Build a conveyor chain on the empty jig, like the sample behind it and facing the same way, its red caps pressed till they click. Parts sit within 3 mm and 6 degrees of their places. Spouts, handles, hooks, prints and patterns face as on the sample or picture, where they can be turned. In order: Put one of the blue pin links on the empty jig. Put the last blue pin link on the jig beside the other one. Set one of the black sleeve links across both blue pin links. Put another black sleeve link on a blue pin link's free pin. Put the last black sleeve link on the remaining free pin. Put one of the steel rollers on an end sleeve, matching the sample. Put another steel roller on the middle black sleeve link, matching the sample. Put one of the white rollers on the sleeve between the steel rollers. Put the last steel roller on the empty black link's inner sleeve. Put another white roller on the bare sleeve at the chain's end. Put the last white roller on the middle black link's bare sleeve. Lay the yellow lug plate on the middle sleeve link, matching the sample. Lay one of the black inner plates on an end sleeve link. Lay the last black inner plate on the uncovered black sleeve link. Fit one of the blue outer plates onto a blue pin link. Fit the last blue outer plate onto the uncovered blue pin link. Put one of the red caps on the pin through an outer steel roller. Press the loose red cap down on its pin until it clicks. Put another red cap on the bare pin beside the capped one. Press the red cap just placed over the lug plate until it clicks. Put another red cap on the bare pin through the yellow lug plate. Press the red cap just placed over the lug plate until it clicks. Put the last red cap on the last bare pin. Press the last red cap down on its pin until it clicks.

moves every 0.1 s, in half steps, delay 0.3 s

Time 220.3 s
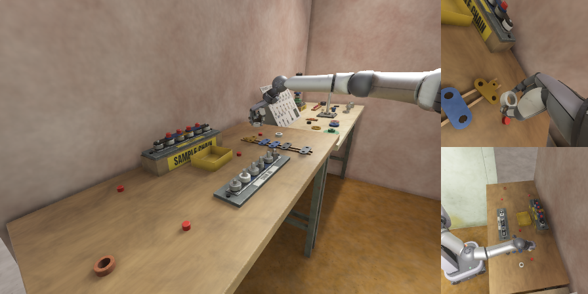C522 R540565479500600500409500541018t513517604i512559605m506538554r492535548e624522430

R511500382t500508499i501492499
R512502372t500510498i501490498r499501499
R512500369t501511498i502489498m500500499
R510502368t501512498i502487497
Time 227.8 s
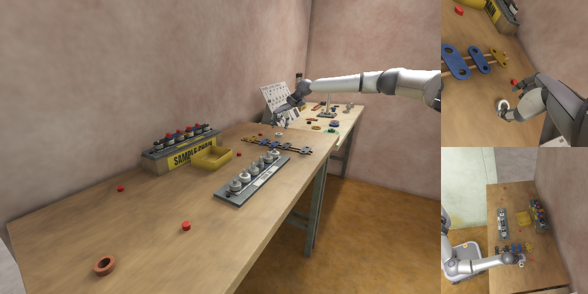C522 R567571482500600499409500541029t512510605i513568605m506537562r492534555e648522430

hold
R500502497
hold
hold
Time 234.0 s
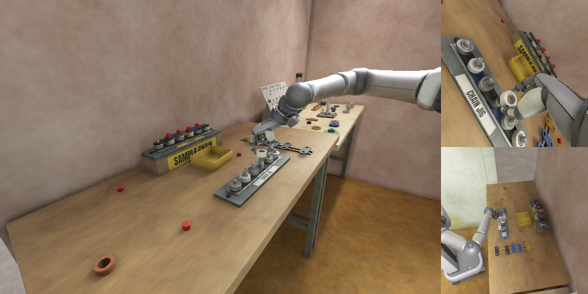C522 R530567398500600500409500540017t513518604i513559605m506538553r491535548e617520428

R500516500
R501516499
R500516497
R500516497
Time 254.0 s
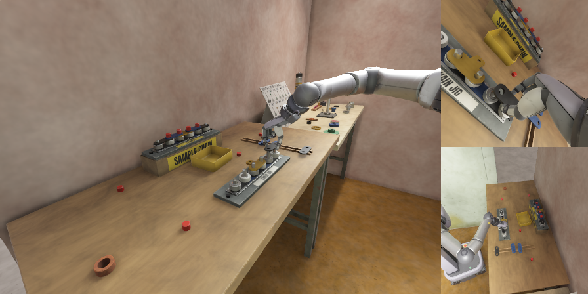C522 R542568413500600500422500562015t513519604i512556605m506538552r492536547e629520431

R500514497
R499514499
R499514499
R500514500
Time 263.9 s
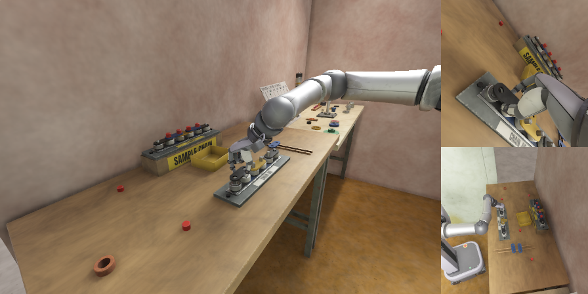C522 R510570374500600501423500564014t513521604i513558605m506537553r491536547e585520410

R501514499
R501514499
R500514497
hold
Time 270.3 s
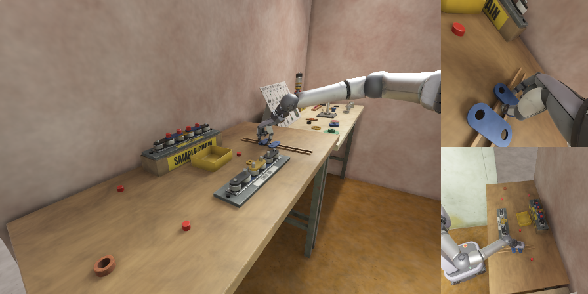C522 R546581461499600500423500564014t513520604i512557605m506537557r492534551e636524431

R488424437m500501498r500501498
R482432407
R477450386e487494502
R474472375e473496500
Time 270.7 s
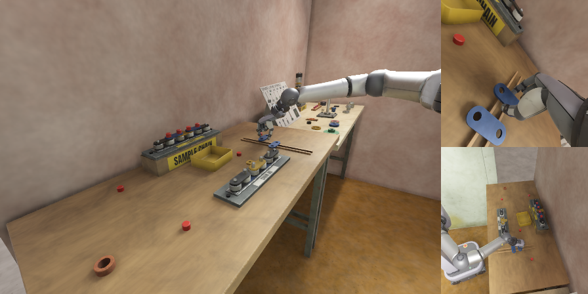C522 R545574459499600500423500564014t513520604i512557605m506537554r492534549e637522431

R472488368500500497500t501519495r500501499
R472496365
R472500365
R474502369500498500500
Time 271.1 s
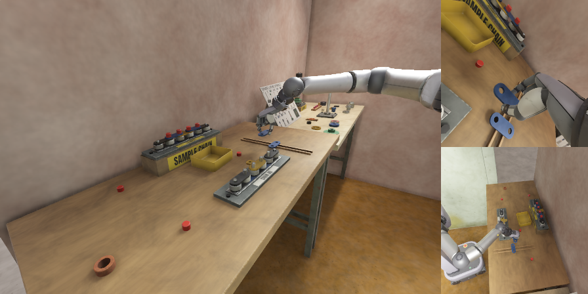C522 R542565442499600500423500564014t513520604i512557605m506538553r492535548e636520431

R475502374e435494491
R477502389e434496488
R482506410e444504489
R489512441e461506492
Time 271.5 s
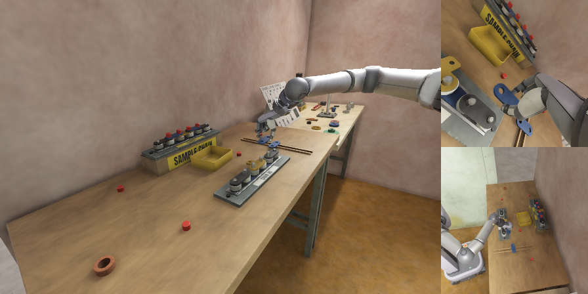C522 R537564420500600500423500564015t512520604i512557605m506538553r492536547e627519431

R494518468e476508494
R497518486e487506496
R498514496e494500497
hold
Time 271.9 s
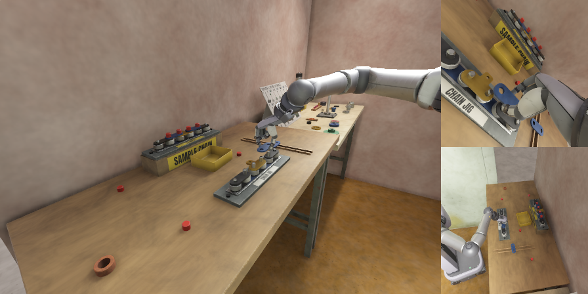C522 R534565405500600500422500563015t512520604i512557605m506538553r492536547e618519429

hold
R501500499
hold
hold
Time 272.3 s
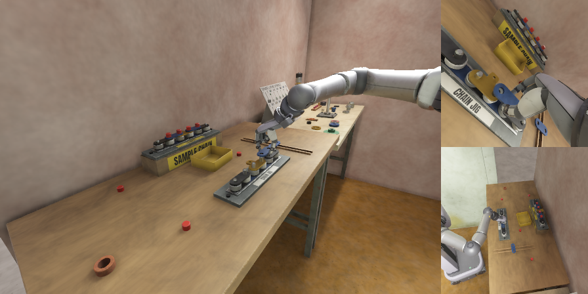C522 R534567403500600500422500563015t512520604i512557605m506538553r492536547e617519429

hold
R500502500500502500500
R500506500
R500510500500504500500
R500512500
R500512497
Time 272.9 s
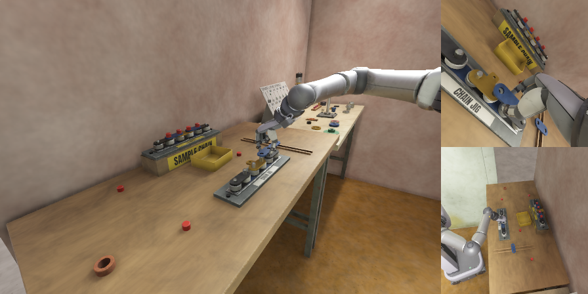C522 R534567403500600500423500563015t512520604i512557605m506538553r492536547e617519429

R500514497
R500514497
R500514500
R501514499
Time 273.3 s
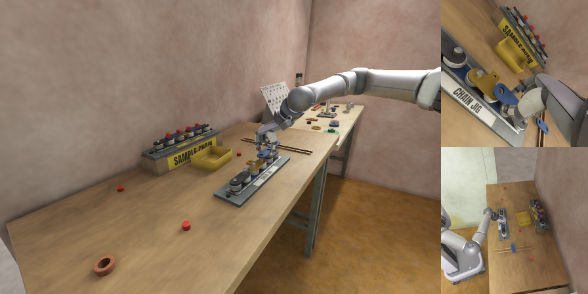C522 R534569403500600500424500565015t512520604i512557605m506538553r492536547e617520428

R501514499
R501514499
R501514499
R501512499
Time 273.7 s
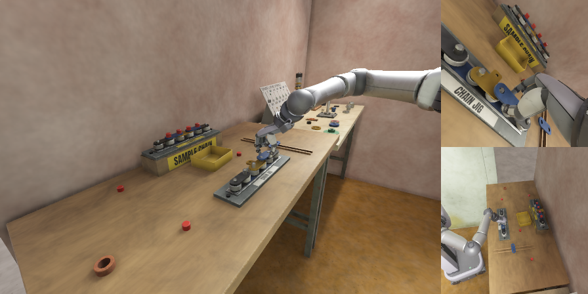C522 R534571403500600500424500565014t512520604i512557605m506538553r492536547e616520428

hold
hold
hold
Rt501510498i502490498
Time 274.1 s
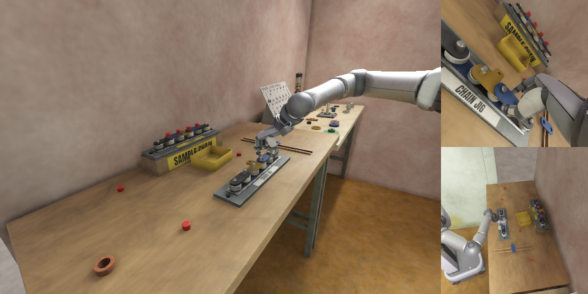C522 R534573403500600500424500565014t512520604i512557605m506538553r492536547e616521428

R501500499t500499500i500499500
Rt500498500i500501500
R499496499t500497500i500502500
R499484499t500496500i500503500
R500472500t500499500i500500499
R506462511t500495500i500505500m500499503r500499502
R514460529m500500505r500499504
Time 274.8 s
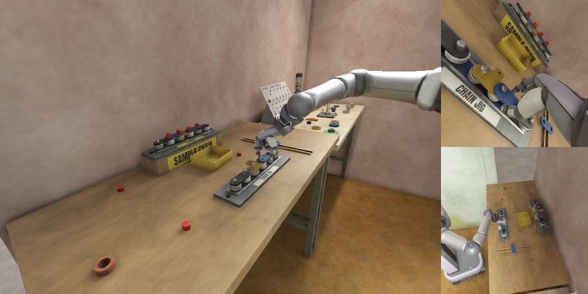C522 R534573403500600500424500565018t513518604i512560605m506538553r492536547e616521428

R526470560m500500505r500498505
R539484588i500502500m500500505r500499505e576502513
R548496607500498500500m500500504r500500504e588508511
R551500618m500499504r500500503e594514508
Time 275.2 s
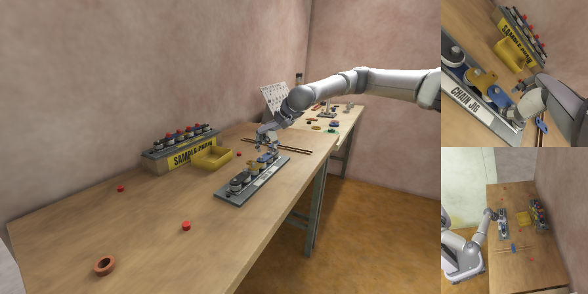C522 R535567405500600500424500564024t512514604i512564605m506537555r492535549e618519429

R556500622r500500502
R556502622
R556506622
R553516617503498500500
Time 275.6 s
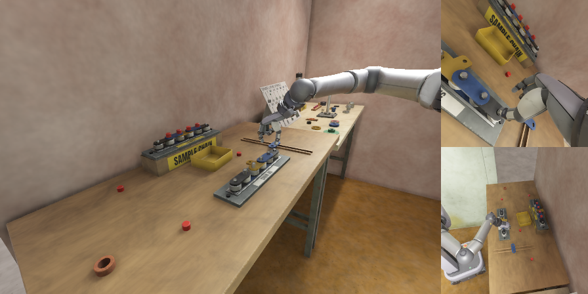C522 R542565421500600499423500564026t512512604i512566605m506537561r492534554e632519431

R545532602
R536546579
R523548549
R511540524
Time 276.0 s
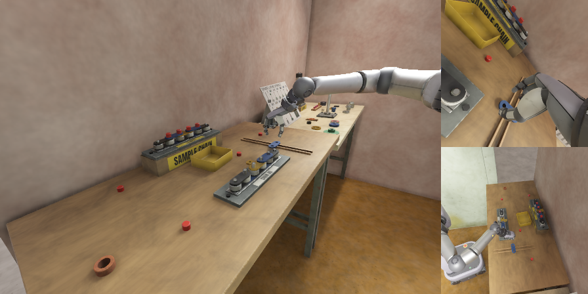C522 R551566441500600500423500563026t512512604i512566605m506536562r492534555e644521430

R503524508
hold
hold
hold
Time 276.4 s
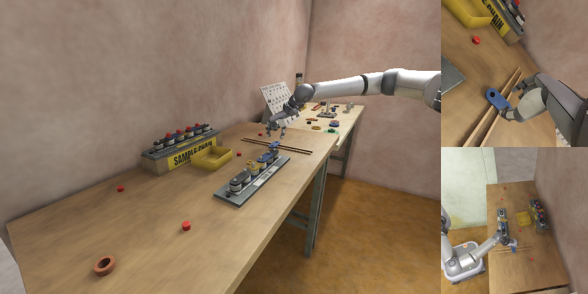C522 R555573452500600500422500563026t512512604i512566605m506536562r492534555e648522430

R500502497
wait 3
R499506499
R499510499
R499518499
R499526499
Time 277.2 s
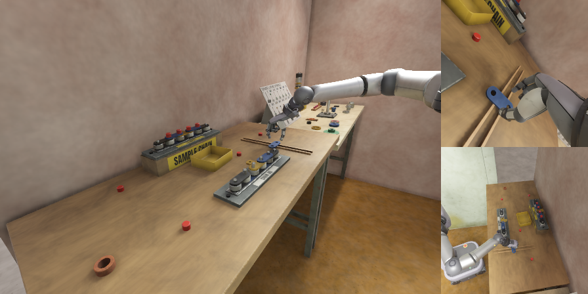C522 R555574452500600501422500563026t512512604i512566605m506536562r492534555e648522430

R499530499
R499530499
R500524497
R500518497t500504500i500496500
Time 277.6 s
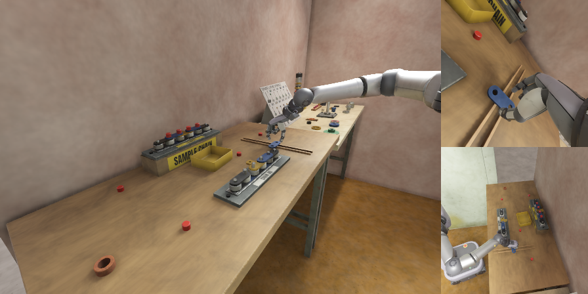C522 R555576452500600501422500563026t512512604i512566605m506536562r492534555e648522430

R500512497t500508500i500492500
R500508500t501506500i501495500
Rt500502500i500498500
Rt500503500i500495500
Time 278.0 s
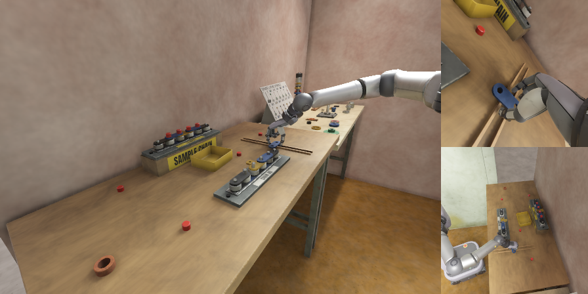C522 R555581452500600501422500563025t512513604i512565605m506536562r492534555e647523430

Rt500503500i500496500
Rt500504500i500498500
Rt501505499i501495499
Rt501512497i502487496m500500498r500500498
Rt502519495i503480494m500500497
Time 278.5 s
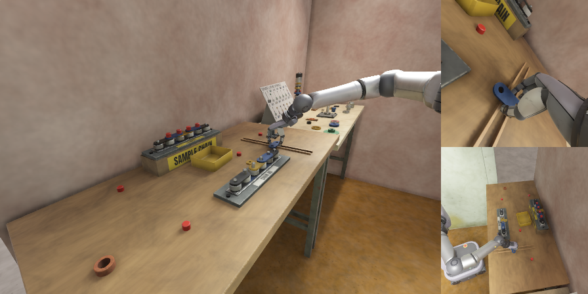C522 R555581452500600501422500563016t512519604i512559606m506536562r492534555e647523430

Rr500500497
R500498497t502519494m500500497
R500490497t502520494m500500497r500500498
R497474494r500500498
R492452488t502519495m500500497r500500498
R483434471
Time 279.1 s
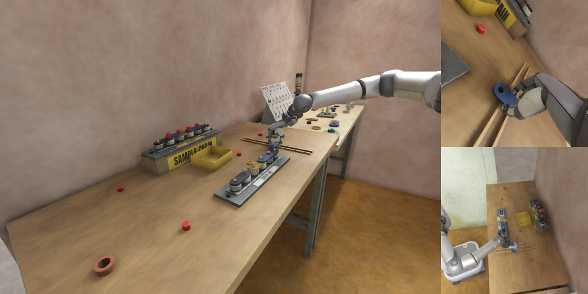C522 R555581452500600501422500563014t513520604i513557605m506536559r492534552e647523430

R471422449i502481494m500500497r500500498
R459430424
R448446403e447492508
R442466392t502518495i503482494m500501499r500501499e435492505
